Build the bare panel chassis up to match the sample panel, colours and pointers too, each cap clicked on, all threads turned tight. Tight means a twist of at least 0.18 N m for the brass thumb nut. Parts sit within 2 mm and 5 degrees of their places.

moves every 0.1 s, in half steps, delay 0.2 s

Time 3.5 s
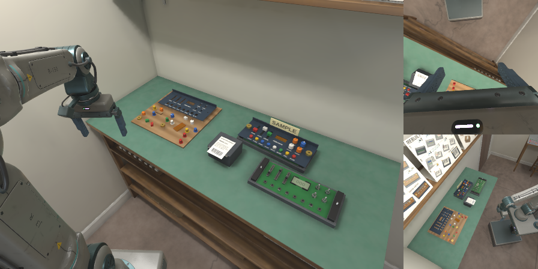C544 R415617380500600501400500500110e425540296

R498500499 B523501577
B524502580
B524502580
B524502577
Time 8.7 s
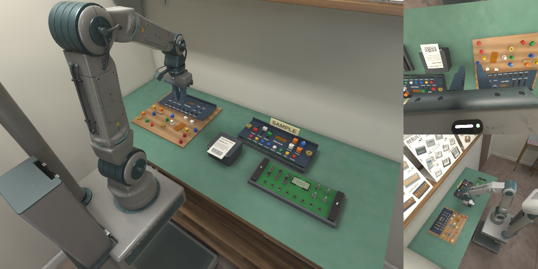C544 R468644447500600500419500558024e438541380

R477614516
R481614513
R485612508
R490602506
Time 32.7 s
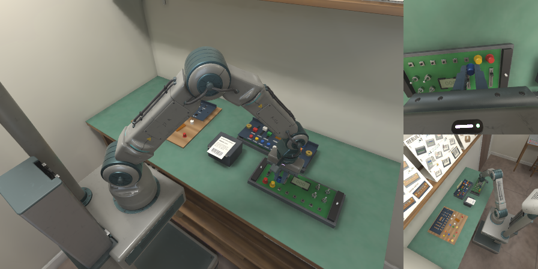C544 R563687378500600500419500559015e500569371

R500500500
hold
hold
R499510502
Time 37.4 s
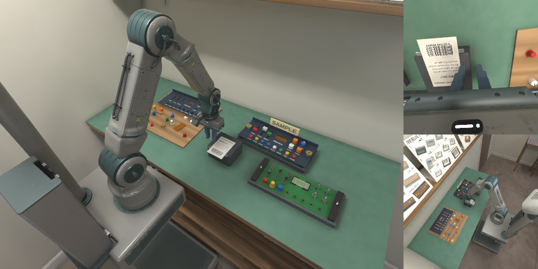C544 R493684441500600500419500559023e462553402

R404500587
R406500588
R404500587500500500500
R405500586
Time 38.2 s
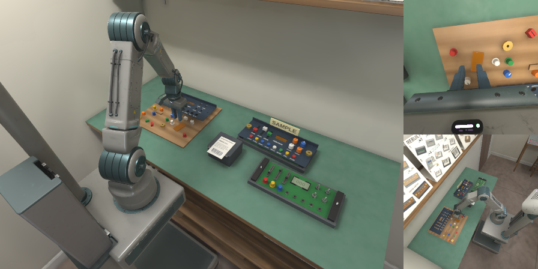C544 R453684478500600500419500559023e442559421

R405502586
R404500587
R406502586
R419520574
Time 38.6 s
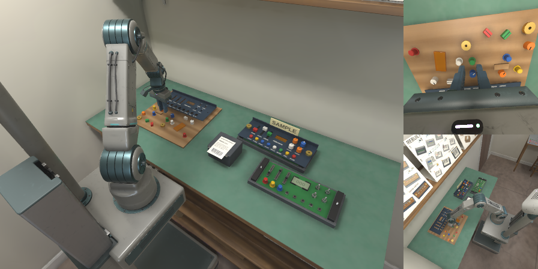C544 R432684497500600500419500559023e432567432

R435538558
R462546533
R485540513
R499524502
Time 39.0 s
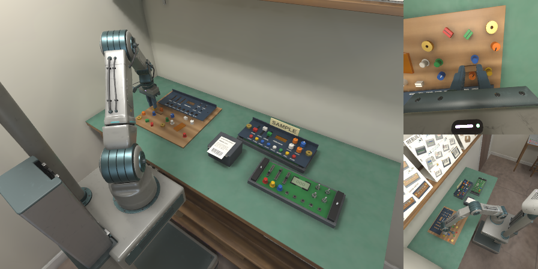C544 R418690510500600500419500559023e425578441

hold
hold
hold
hold
R502518501
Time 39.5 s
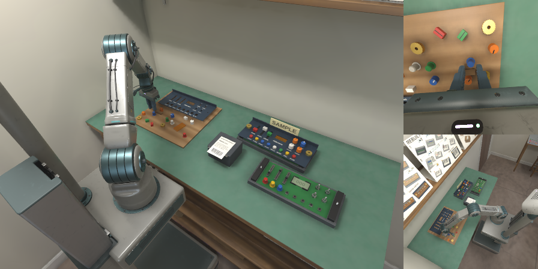C544 R418693510500600500419500559023e425580442

R502536501
R502546501
R500538500
R500522500
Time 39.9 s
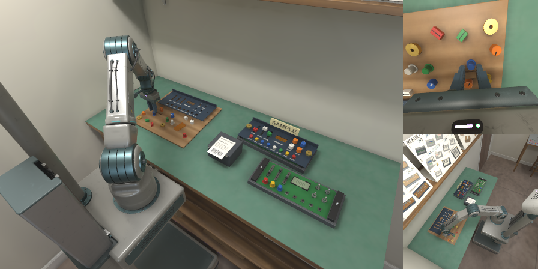C544 R418699510500600500419500559023e425583444

hold
R500500500
R501500498500500500477
hold
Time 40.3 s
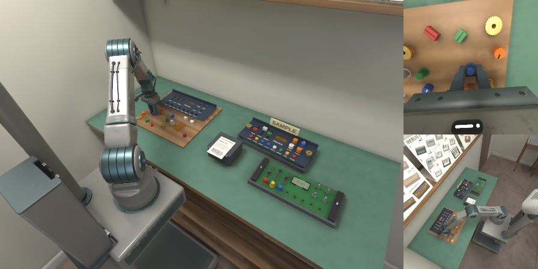C544 R418702510500600500419500559023e425585445

hold
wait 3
R500480500
R500456500
R507428494
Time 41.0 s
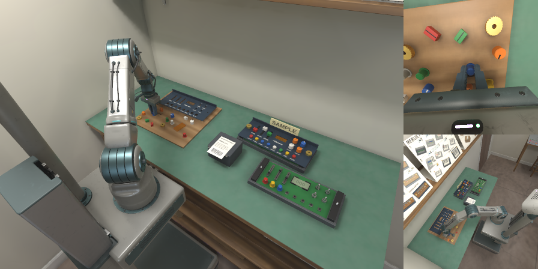C544 R418702510500600500419500559015e425584445

R518414484
R546430458
R574460431
R591484419
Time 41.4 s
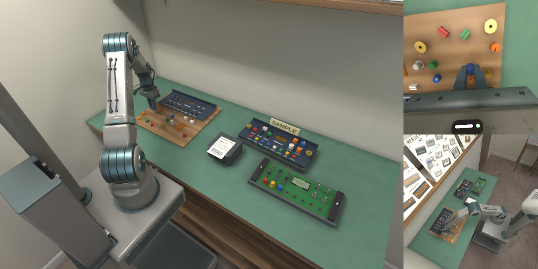C544 R421687508500600501419499559015e427573437

R595494416
R595498414
R595498414
R595498414
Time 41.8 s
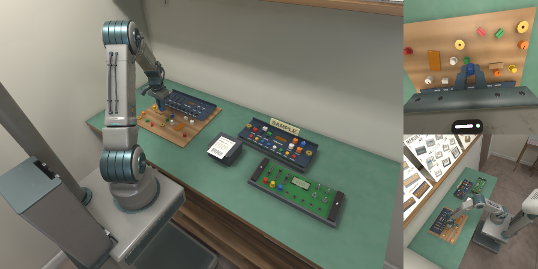C544 R440684491500600501419499559015e437563427

R595500414
R595500414
R595500414
R595500416
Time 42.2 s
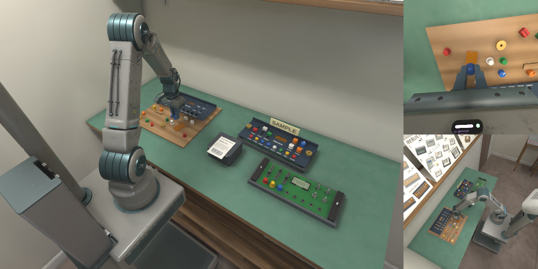C544 R460684472500600501419500559015e447557417

R595500416
R594500414
R594498414
R595498414
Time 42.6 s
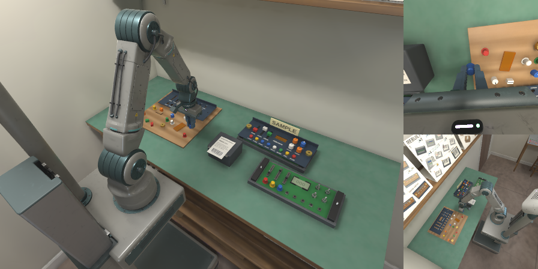C544 R480684454500600500419500559015e457554407

R595500416
R595500416
R595500414
R595500414
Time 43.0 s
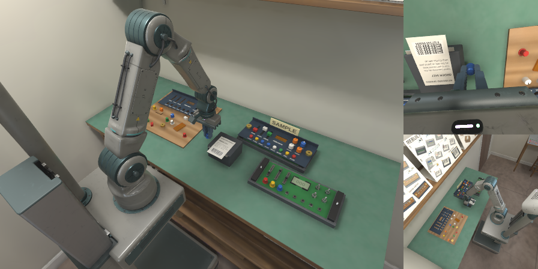C544 R500684436500600500419500559015e467553398

R595500416
R595502416500500500500
R595500414
R595500414
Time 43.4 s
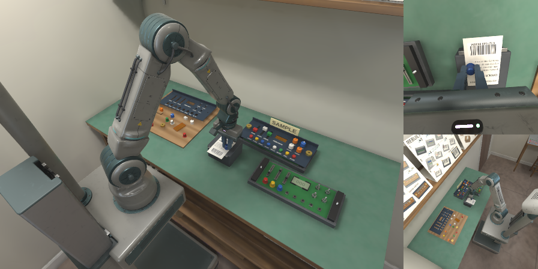C544 R520684418500600500419500559015e477555389

R595500416
R595500416
R595500414
R595502414
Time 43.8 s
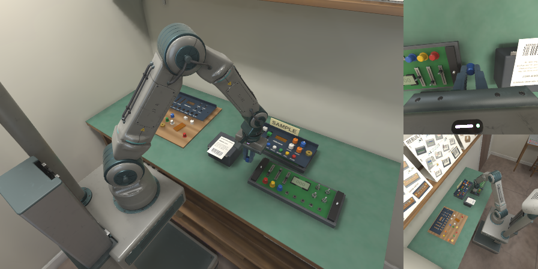C544 R540684400500600500419500559015e487560380

R592502417
R585506423
R574512433
R552522456
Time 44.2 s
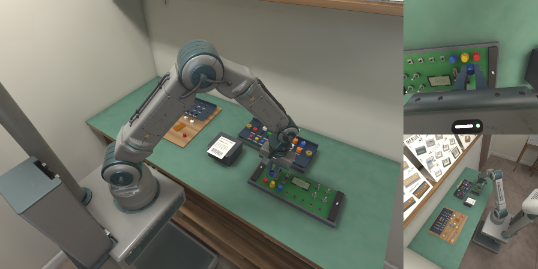C544 R560684381500600500419500559015e498567372

R526526477
R510518494
hold
hold
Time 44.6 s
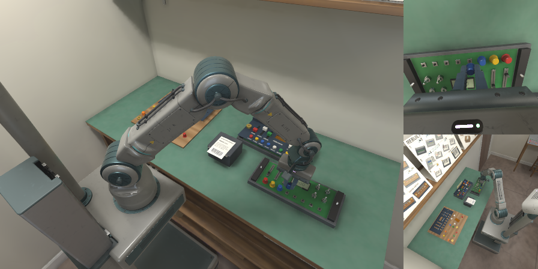C544 R569688373500600500419500559015e503573368

hold
R498512499
R497522501
R497528501
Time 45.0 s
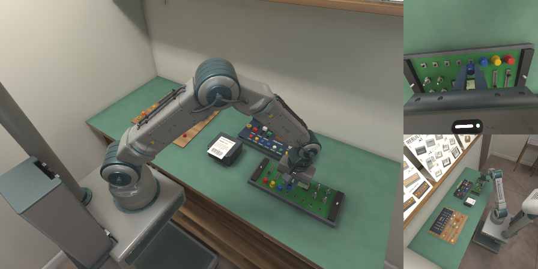C544 R569689373500600500419500559015e503573369

R500526500
R500520500
R500512500
R500510500
